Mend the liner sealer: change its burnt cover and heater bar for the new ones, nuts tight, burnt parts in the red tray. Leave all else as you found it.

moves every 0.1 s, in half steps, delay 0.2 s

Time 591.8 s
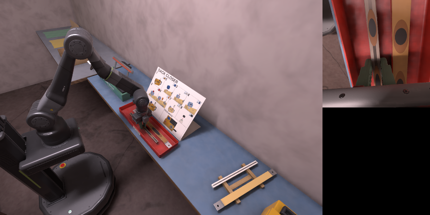C543 R480695411500600500577500563025e420565410

R496486502
R498468501
R500448500500504500509
R504434498500510500500
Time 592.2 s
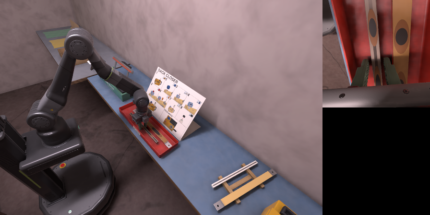C543 R479695411500600500577500563027e420565409

R517436494500532500500
R535452490500566500500
R549472486500590500500
R554484483500602500500
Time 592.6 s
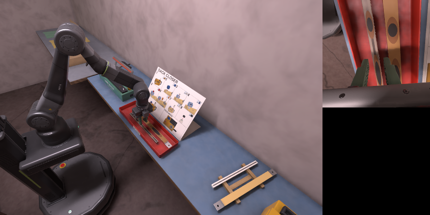C543 R481682410500600500584500554033e413560407

R556492482500606500500
R557498484500608500500
R554504483500606500500
R550508485499604498500
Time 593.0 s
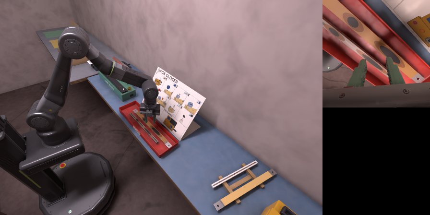C543 R493678407500600500599500483036e419564405

R539512488499592498500
R525514492501568497500
R512512497502542499500
R502506499500518500500
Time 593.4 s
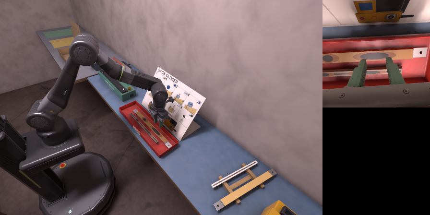C543 R504680403500600500560500420036e427570405

hold
hold
hold
hold
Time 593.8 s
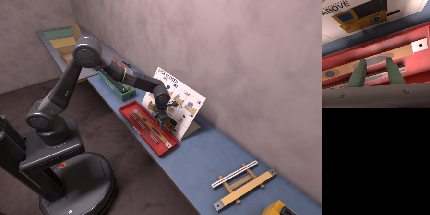C543 R506682403500600500543500410036e429571404

hold
R496496502
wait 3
B501498500
B504491500
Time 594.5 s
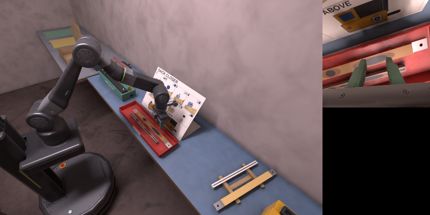C543 R506682403500600500544500410036e428571404

R497500499 B509482500
B513472500
B517464500
B521456499
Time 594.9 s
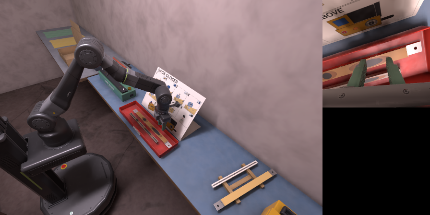C543 R510682400500600500544500410036e432571402

B524450499
B526445500
B527442500
B528440499
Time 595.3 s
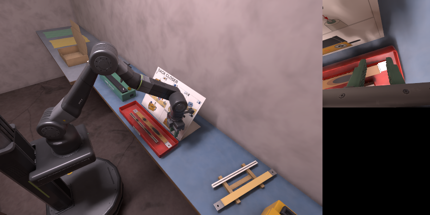C543 R529682387500600500544500410036e449571391

B529439499
B528441500
R498498501 B527444500
B525448499
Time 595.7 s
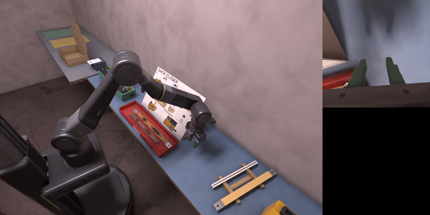C543 R553682371500600500543500410036e473571375

B522453499
B519459500
B515467500
B511476500
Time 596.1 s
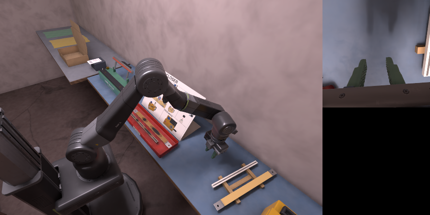C543 R574682357500600500543500410036e494571360

B507486500
hold
hold
hold
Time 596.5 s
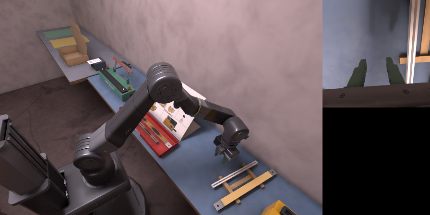C543 R582682351500600500543500410036e504571353

hold
hold
hold
hold
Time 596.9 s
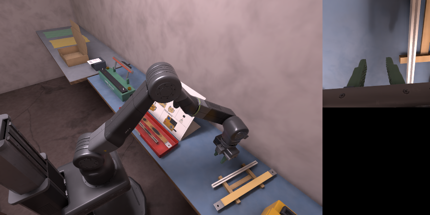C543 R582682352500600500543500410036e504571353

R514490496
R532478494
R554468488
R570460485
R574456483
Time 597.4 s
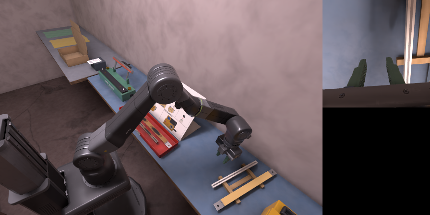C543 R585680351500600500543500410036e506573353

R570458485
R556466487
R538476491
R516486497
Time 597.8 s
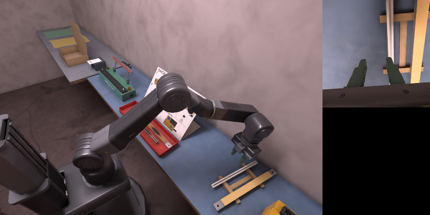C543 R601671347500600500543500410036e514580351

hold
R498498501
hold
R497502499
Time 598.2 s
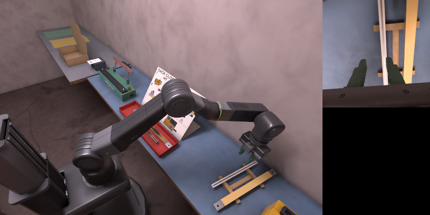C543 R606668346500600500543500410036e517584351

R495518494
R490540485
R486564476
R484578470
R485580472
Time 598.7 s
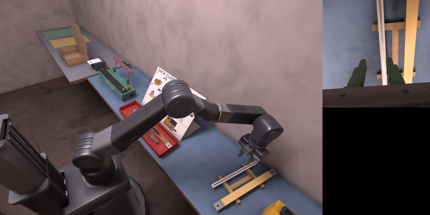C543 R606673344500600500543500410036e518585350

R488570479
R491550491
R495532498
R498516501
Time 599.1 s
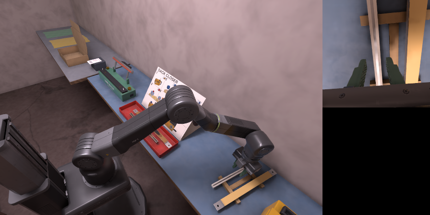C543 R603690339500600500543500410036e521589347

hold
hold
hold
hold
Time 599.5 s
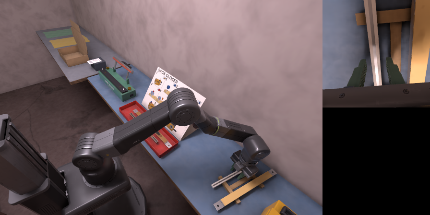C543 R603694338500600500543500410036e522591347

R498498501500500500464
hold
hold
hold
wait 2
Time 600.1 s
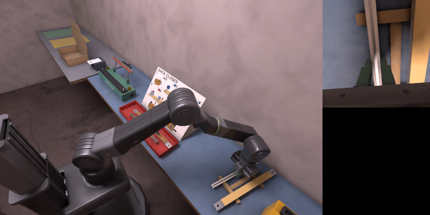C543 R603694338500600500543500410015e522591347

R496492500
R496474500
R491454504500502500500
R468444517500506500500
R441446530500508500500
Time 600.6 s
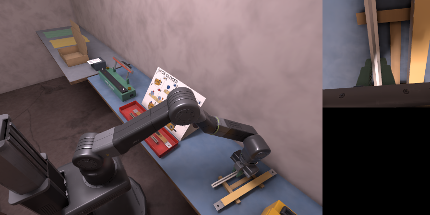C543 R603693338500600500543500410015e521590347

R420456540500510500500
R409468545500514500500
R403476548500516500500
R401480549500514500500
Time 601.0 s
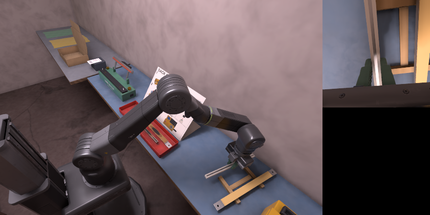C543 R592682344500600500538500407015e511577350

R400486550501514502500
R400488550501516502500
R401490549500516500500
R401490549500514500500
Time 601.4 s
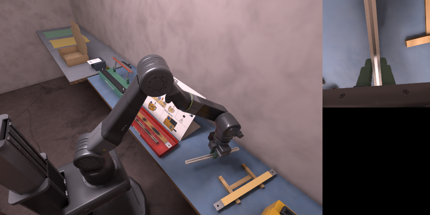C543 R571678355501600500527500404015e496564354

R400492550501514502500
R400492550501514502500
R402490551500514500500
R401490549500516500500
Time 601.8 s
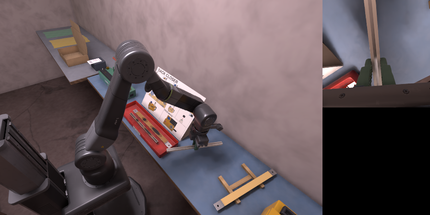C543 R549677366501600500515500401015e481556358

R401492549501516502500
R401492549501514502500
R401492549501514502500
R402490551501514502500
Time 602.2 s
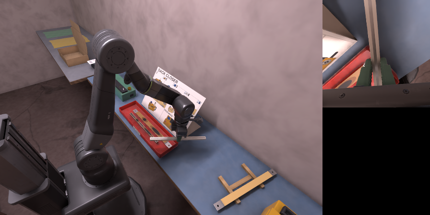C543 R528675377501600500504500400015e466550359

R406490553500516500500
R408492557500516500500
R410492562503514501500
R412492566503514501500
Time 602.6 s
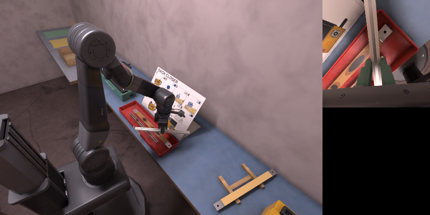C543 R507673388501600499492499400015e452546359

R415490569501516502500
R419490572501516502500
R421492577501516502500
R423492581501516502500
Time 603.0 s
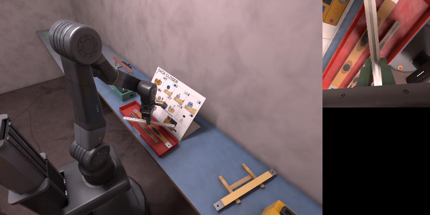C543 R488672402501600500480500402015e443545359

R427492583501514502500
R430490586501514502500
R436490590501516502500
R440492593500516500500
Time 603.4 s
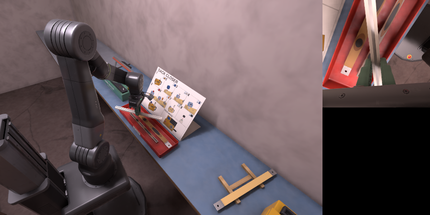C543 R471671419501600499469500405015e439545364

R441492594502514499500
R441492594503514501500
R442492594501514502500
R445492595501516502500
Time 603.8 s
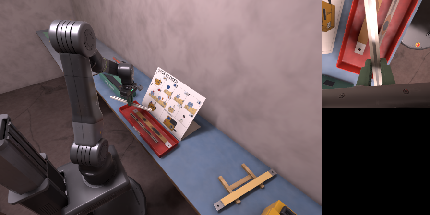C543 R457669439501600499458500409015e435548374

R444492593503516501500
R443490591502514499500
R443490591500514500500
R444492593501514502500
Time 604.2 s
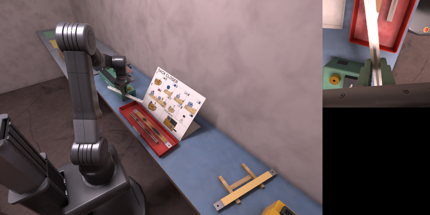C543 R445668460500600500447500415015e431553387

R444492593503516501500
R443492591502516499500
R443492591500514500500
R443494591501514502500
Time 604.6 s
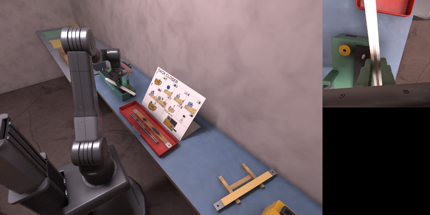C543 R432666481500600499438500421015e425561400

R443498591503516501500
R443502589503514501500
R444508588500514500500
R450516581500514500500
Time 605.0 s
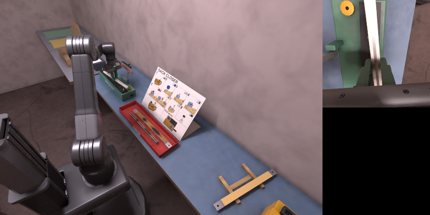C543 R420665501500600499429500429015e419574414

R465528556503510501500
R482530528503504501500
R495518509
hold
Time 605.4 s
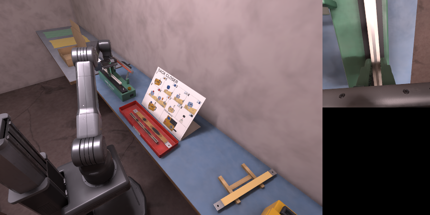C543 R409670518500600499423500436015e413591428

hold
hold
hold
hold
R500498496
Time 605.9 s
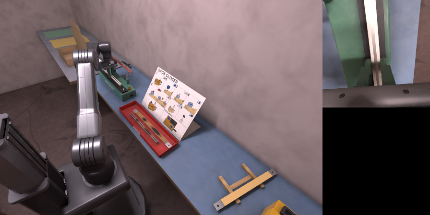C543 R409672520500600500423500437015e412593429

R502498495
hold
R501496497
hold
R501498497
R505500496
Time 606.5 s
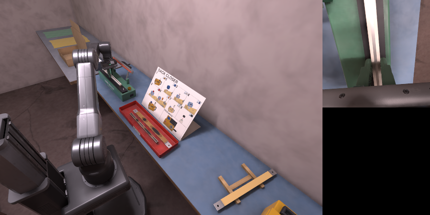C543 R409672519500600500423500437015e412593429

R508500494
R507504492
R502510495
R501510497
R500510500
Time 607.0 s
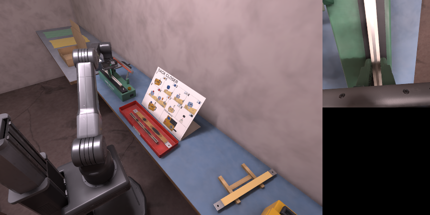C543 R410673518500600500423500437015e413592428

R501508497
R501508497
R501506497
R499504498
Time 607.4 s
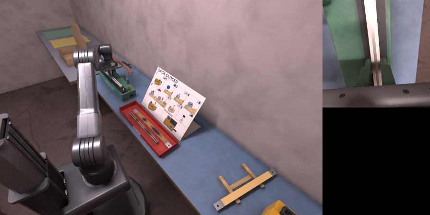C543 R410676518500600499423500437015e413593429

R499500498
hold
hold
R501500497500500500513
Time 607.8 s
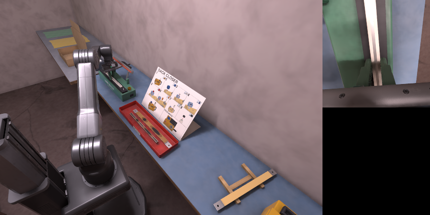C543 R410677518500600500423500437015e413593429

hold
hold
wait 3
R501486497500500500520
R501466497
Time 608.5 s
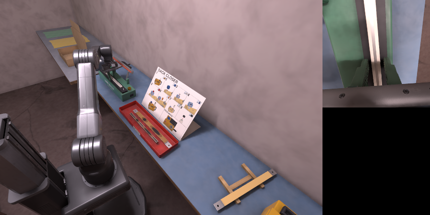C543 R410677518500600500423500437028e413593429

R513450485500498500500
R530448466500494500500
R551454445500490500500
R566468429500488500500
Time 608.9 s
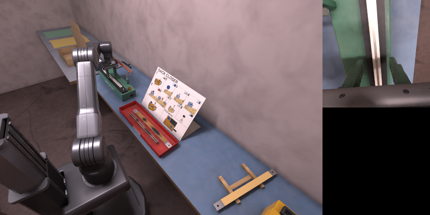C543 R412670516500600500424500436048e414590427

R573480421500486500500
R575488420500484500500
R574494418500484500500
R574496418499486498500
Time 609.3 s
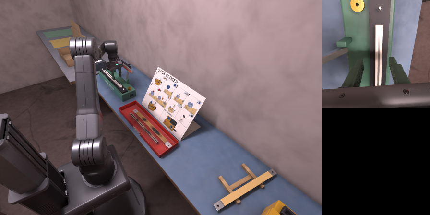C543 R426664501500600500430500428048e421574416

R577498419499486498500
R577500419500484500500
R576500418500484500500
R574500418498486501500
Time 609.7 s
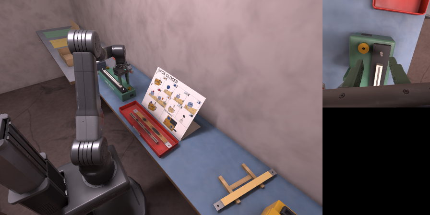C543 R443664484500600500439500421048e429563403

R574500418497486499500
R575500420499486498500
R574500418500484500500
R574502418500484500500
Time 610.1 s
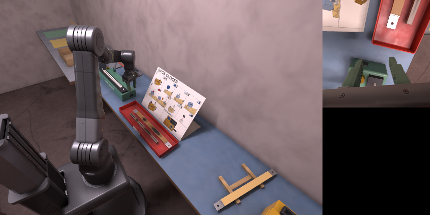C543 R459664466500600500448500414048e436556392

R575502420499486498500
R577500419499486498500
R577500419500486500500
R577500419500484500500
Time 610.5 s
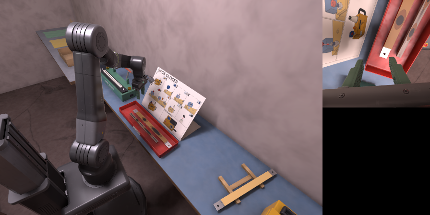C543 R476665449500600500459500409048e442552382

R578500421499484498500
R579502423499486498500
R581502424500486500500
R582500426500484500500
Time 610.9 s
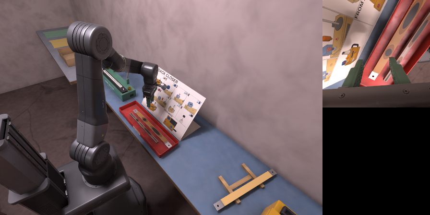C543 R493665431500600500470500405048e447549374

R583500428499484498500
R584500429499486498500
R585502431499486498500
R587502432499486498500
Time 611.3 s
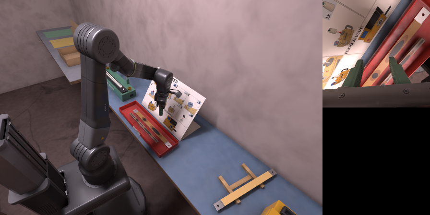C543 R511665415500600501481501402048e454549369

R588500434497484499500
R588500434497484499500
R587502437499486498500
R587502437500486500500
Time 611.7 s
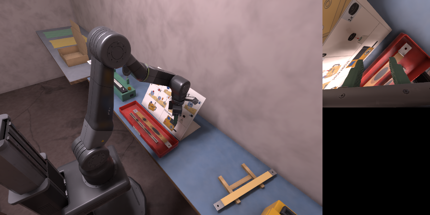C543 R530666400500600500492500400048e463550367

R590500438500484500500
R590502438499484498500
R588502438499486498500
R588500438499486498500
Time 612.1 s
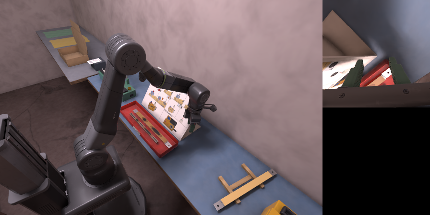C543 R550666387500600500504500400048e475554365

R590500438499486498500
R590500438499486498500
R588502438500484500500
R588502438500484500500
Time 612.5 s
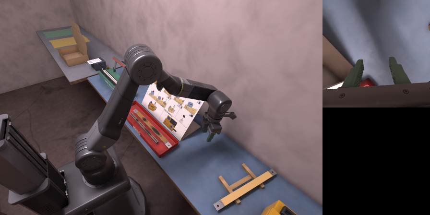C543 R569667373500600500515500401048e488561361

R588500438499486498500
R588500438499486498500
R588500438499484498500
R589502440499484498500
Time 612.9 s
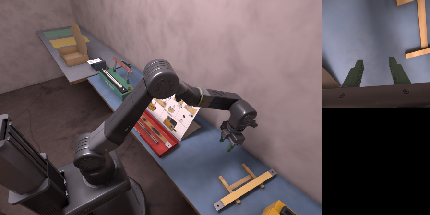C543 R589667359500600500526500403048e502570357

R585500442500486500500
R582500444500488500500
R572500451499488498500
R558500459499490498500
